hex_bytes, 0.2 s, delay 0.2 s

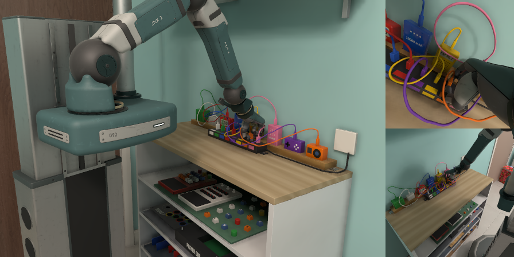R 224 343 1212, -5 98 21, 89 -5 45, 4, tips 18 33 106, 18 60 108, 6 45 63. Base. Camera 376, 0 24 97, 100 -1 0

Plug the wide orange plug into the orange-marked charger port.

7E9804808800800800FFF800800800800800800800800800800800800
